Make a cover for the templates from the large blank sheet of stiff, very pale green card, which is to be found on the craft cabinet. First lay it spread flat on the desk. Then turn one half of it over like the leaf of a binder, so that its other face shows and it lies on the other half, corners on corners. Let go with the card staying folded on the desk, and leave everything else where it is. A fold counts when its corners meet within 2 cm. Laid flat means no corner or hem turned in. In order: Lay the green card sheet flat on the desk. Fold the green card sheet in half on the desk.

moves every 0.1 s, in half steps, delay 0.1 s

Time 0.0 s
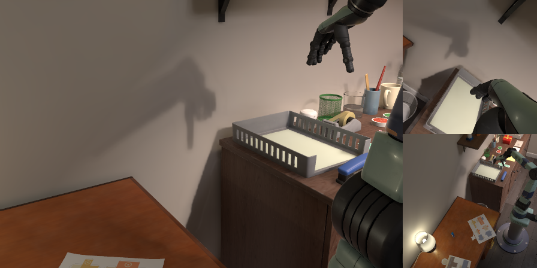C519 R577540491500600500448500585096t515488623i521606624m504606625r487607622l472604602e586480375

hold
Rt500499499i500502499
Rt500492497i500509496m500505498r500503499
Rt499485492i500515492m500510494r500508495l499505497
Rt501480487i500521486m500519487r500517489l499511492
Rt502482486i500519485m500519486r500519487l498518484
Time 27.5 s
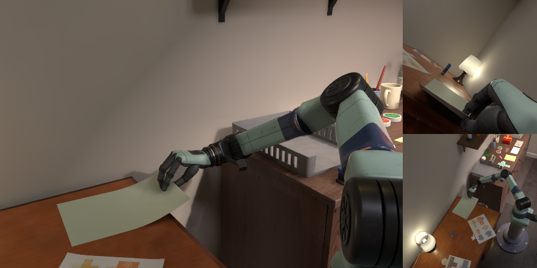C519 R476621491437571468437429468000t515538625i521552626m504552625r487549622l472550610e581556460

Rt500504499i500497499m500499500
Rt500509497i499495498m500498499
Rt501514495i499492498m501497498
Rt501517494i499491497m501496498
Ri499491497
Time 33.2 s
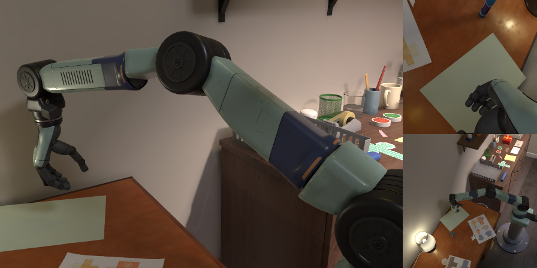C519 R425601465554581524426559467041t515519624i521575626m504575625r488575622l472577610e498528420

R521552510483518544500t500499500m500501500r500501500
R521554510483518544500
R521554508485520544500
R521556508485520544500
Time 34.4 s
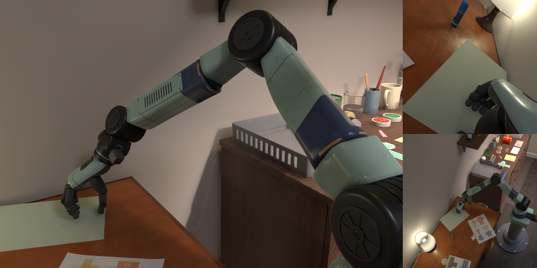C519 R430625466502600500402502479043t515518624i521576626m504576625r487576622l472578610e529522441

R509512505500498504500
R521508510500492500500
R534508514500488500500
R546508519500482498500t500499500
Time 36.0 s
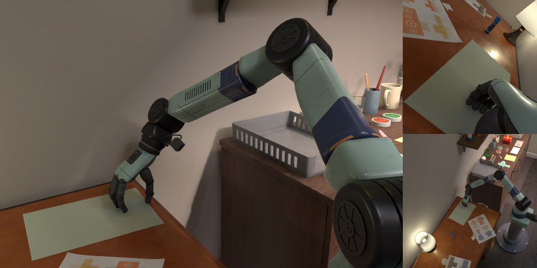C519 R459625479503600503416504446051t515513625i521580626m504578625r487579622l472581610e548527450

R556504534507498487500t500496500i500505500m500508500r500506500l500506500
R556506534t500497500i500504500m500508500r500505500l501502500
R556506536t500495500i499505500m500509500r500507500l500505499
R554506534502500498500t500495500i499504500m500508500r500506500
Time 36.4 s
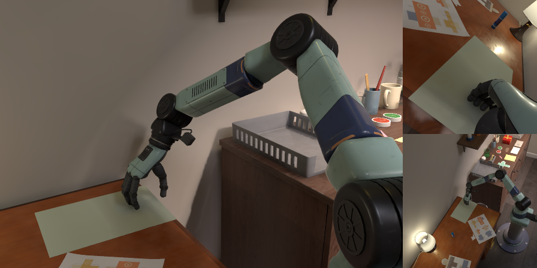C519 R467625483508600506417510445065t515509625i521589625m504588625r487585622l473587610e551525450

R554508532t500494500i499504500m500507500r500506500l500504499
R548508529t500496500r500503500l500504499
R541506525
R528506517i500498500m501498501
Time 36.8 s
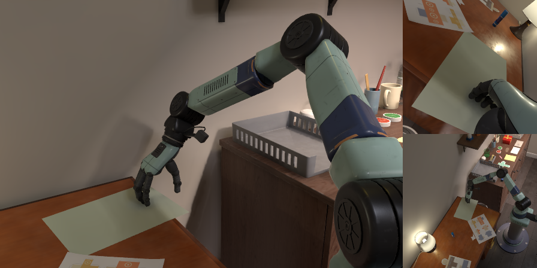C519 R474625488507600506417509445079t515503625i521595625m504598624r487592622l472592608e556525450

R517506510i500497500m501496501
Ri500497500m501494501
Rm500493501
Rm500493502
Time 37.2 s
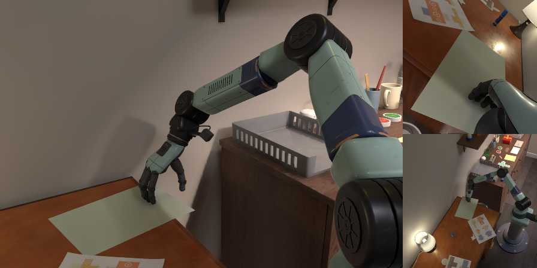C519 R477625490507600506417509445077t515502625i521592625m504597624r487592622l472592608e557525451

Rm500493502
Rm500493502
hold
Rm500495501
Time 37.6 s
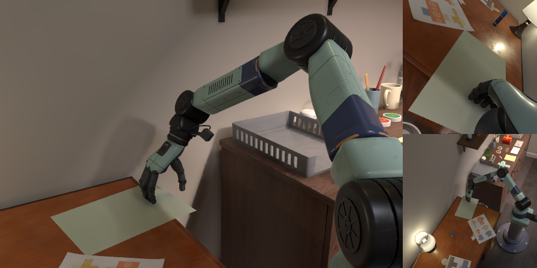C519 R477625490507600506417509445075t515502625i520592625m504593625r487592622l472592608e557525451

hold
R504508502500500496500m500496500
R504512502493500507500
R506514501484498518500m500497500
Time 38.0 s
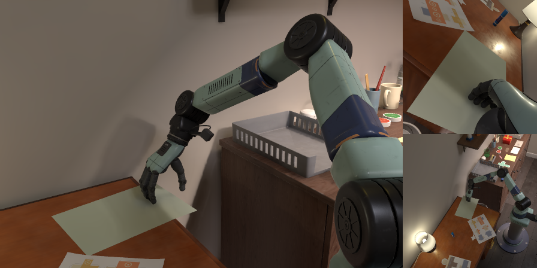C519 R477625490507600506417509445073t515502625i520592625m504590625r487592622l472592608e557525451

R508518503477500531500m500499500
R508518503474500537500
R506518503472498539500m500501501
R504516504472496539500t500501500i501499501r500499500l500501500
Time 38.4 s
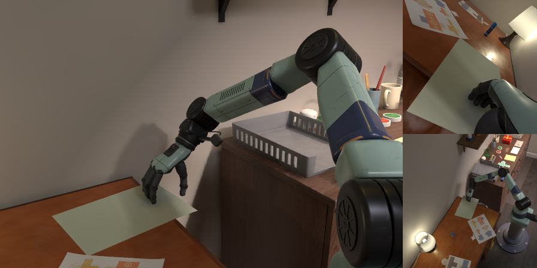C519 R477627490491599495417489445073t515502625i520592625m504588625r487592622l472592608e564532455

R499516506472494539500
R495514509470492540500i500498500l500499500
R493516511470488540500t500503500i500498500m500498499r500494500l500494501
R491516511470486540500t500501500i500500499m500499500r500498500l500496501
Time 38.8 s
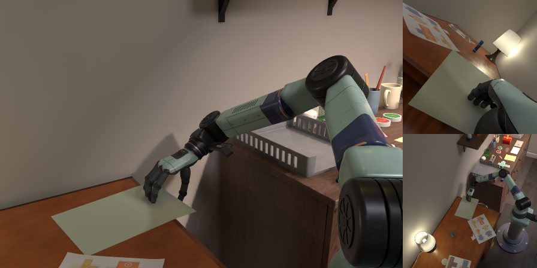C519 R476629490471593479424464446072t515503625i521590626m504589626r487591622l472592608e572547460

R489516507470488538500t500503500i500499500m500499499r500495500l500496501
R484514504472490535500t500501500i500498500m500499500r500500499l500501500
R481510496474492533500t500502500r500499500l500501500
R479504490475494531500i500498500m500498500r500498500l500498500
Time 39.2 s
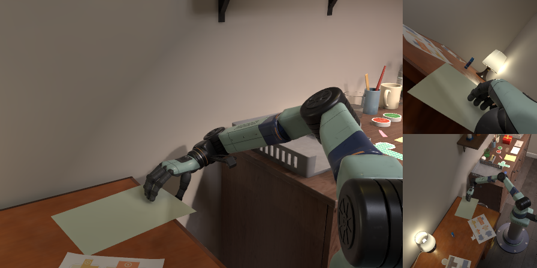C519 R474631491454581463437441449068t515505625i521589625m504588625r487586621l472588609e571564463

R483498488479496525500t500504500i500495500m500496500
R485492490484498518500t500504500m500495500r500495500l500494500
R493488495t500504500i500495500m500495500r500495500l500496500
R500484500t500507500i500495500m500495500r500495500l500495500
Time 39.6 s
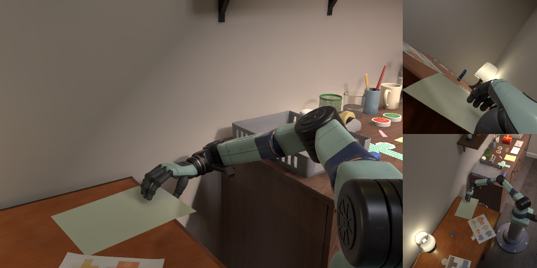C519 R470630489445569453447428455060t515509625i521584625m504583625r487583621l472584609e568575463

R504482504t500509500i500495500m500495500r500495500l500495500
R507482505t500507500i500492500m500495500r500495500l500495500
R507482505t500509500i500495500m500495500r500495500l500495500
R507484505i500492500m500492500r500492500l500495500
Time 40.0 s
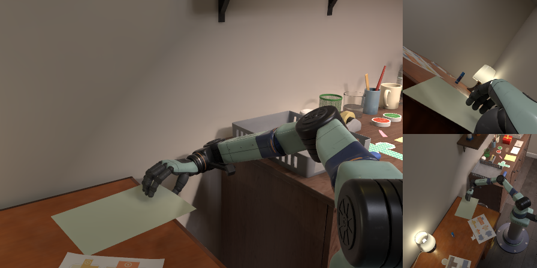C519 R471627489444568453448427455045t515517625i521577626m504577625r487577622l472578609e569575463

R507484505t500501500i500499500m500499500r500494500l500495500
R507486505t500506498i500495499m500497499r500494500l500494500
R507488505t500507500i500494500m500495500r500495500l500495500
R507488505t500511500i500490500m500488500r500492500l500492500
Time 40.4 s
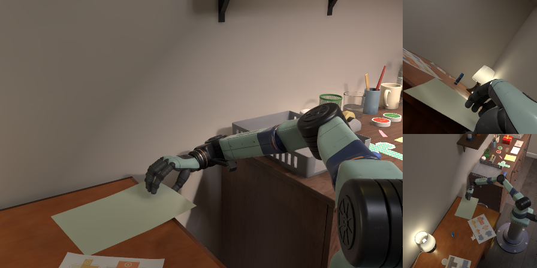C519 R472625490445568453448427455034t515523624i521571625m504573625r487569622l472571609e569573463

R507490505t500509500i500489500m500489500r500495500l500495500
R507490505t500501500i500499500m500499500r500496500l500495500
R505490506502500498500t500505498i500497499m500499499r500495500l500495500
R505490506t500503500i500495500m500495500r500495500l500495500
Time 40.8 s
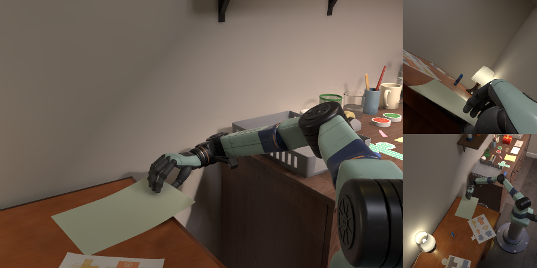C519 R473623491445568453448427455017t515531624i521563625m504564625r487563622l472564609e570572463

R504488504504500496500t500502500i500496500m500495500r500495500l500495500
R502490504t500501501i500496500m500496500r500495500l501495500
R502492502t500502501i500495500m500495500r500495500l501495500
R500496500502500498500t500503500r500495500l500495500
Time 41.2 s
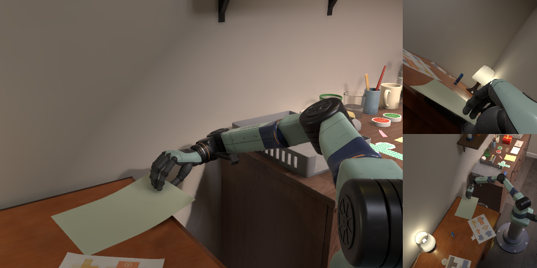C519 R474621491446570454447429454009t515534624i521558625m504559625r487556622l472558609e570570463

Rt500504500i500495500m500495500r500495500l500495500
R500498500t500505500i500495500m500495500r500495500l500495500
Ri500495500m500495500r500494500l500495500
Rt500505500i500494499m500495500
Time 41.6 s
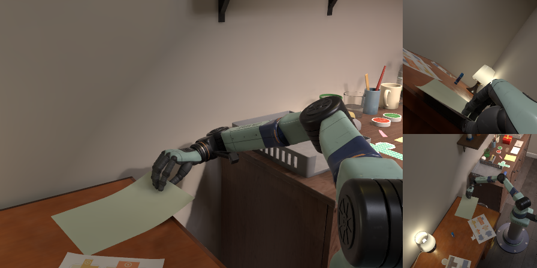C519 R474621491446571454446429454000t515538625i521553626m504553626r487550622l472552609e570569463

Rt500507499i500494498m500494499
Rt500507499i500497499m500497499
Rt500510497i499494498
R496488496504500496500t501515495i499491497m501496498
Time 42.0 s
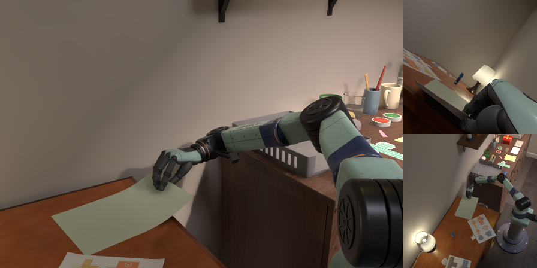C519 R474621491446571454446429454000t515537626i522552626m504550626r487547622l472549609e570569463

R489454489511500487500t501518493i498489496m501495497
R480420482520500478500
R475396479525500471500
R471388475529502469500
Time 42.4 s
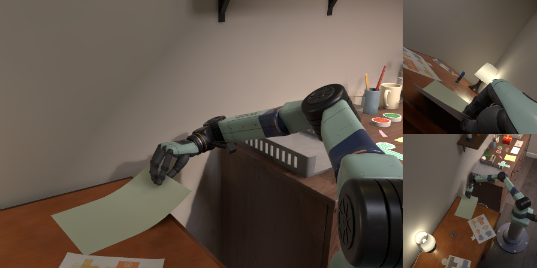C519 R472614490452577459441436450000t514537625i521551626m504550626r487547622l472549609e571562463

R469386471528502467500
R464390468530500466500
R457394463530500464500
R453398459530500464500
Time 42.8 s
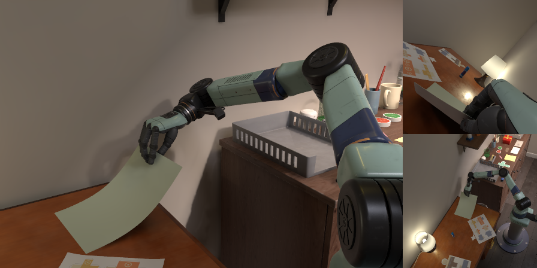C519 R468597486467590472431457442000t514537625i520551626m504550626r487547622l472549609e569540458

R449402456532500464500
R446406454532500464500t502518494
R444408452532500464500
R444414454532500464500
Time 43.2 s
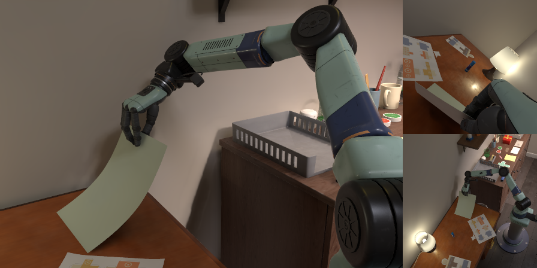C519 R460582480486598488425481436000t514537625i520551626m504550626r487547622l472549609e560521449

R446424454532500462500
R449436456532500462500
R451446455532500462500
R451456457532500464500
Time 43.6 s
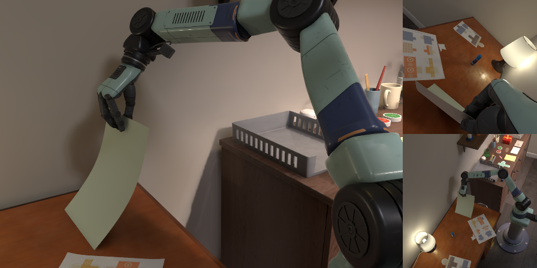C519 R453571474506600505424508435000t514537625i520551626m504550626r487547622l472549609e547510438

R451464459532500464500
R453470459532500464500
R453476461532500464500
R460482464528500467500
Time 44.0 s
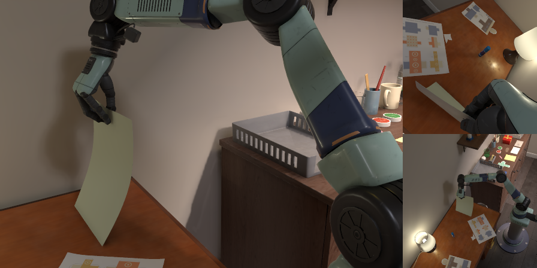C519 R446565468525594522428533439000t514537625i520551626m504550626r487547622l472549609e534506429

R473490475520500478500
R486494487
R496498496
hold
